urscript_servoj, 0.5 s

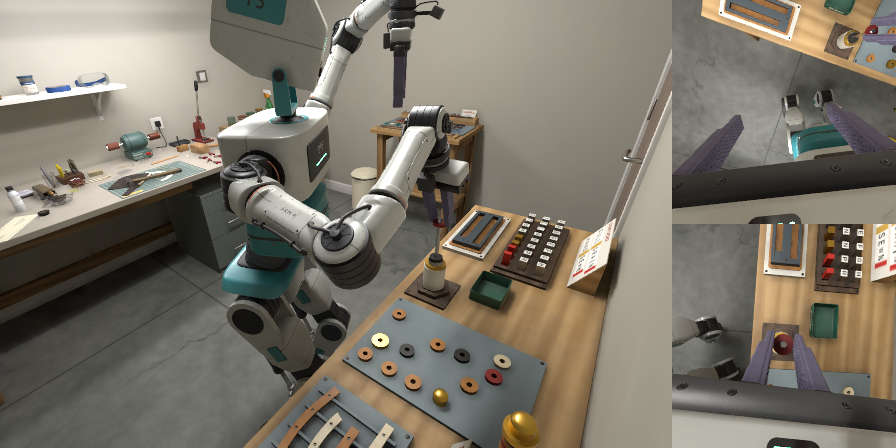R joints 85 40 -61 110 -89 94 10, 456 -94 211, 19 32 -93, 86 -51 0, 29. L joints 160 29 -116 87 147 -107 52, 337 160 439, 0 0 -100, 0 -100 0, 128. Torso joints 336. Base. Camera 389 -832 604, -22 85 -49, 97 22 -5
servoj([1.4805, 0.6913, -1.0629, 1.9239, -1.5503, 1.6417, 0.1782]) # right
rq_move(198) # right
servoj([2.7852, 0.5083, -2.0302, 1.5135, 2.5721, -1.8741, 0.9133]) # left
rq_move(0) # left
set_torso([0.336])
set_base([0.000, 0.000, 0.0000])

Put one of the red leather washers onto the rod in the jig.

servoj([1.3233, 0.7430, -1.1574, 1.9939, -1.7025, 1.4878, 0.1569]) # right
rq_move(218) # right
servoj([2.7851, 0.5111, -2.0310, 1.5203, 2.5712, -1.8699, 0.9149]) # left
set_torso([0.338])
set_base([0.000, 0.000, 0.0001])
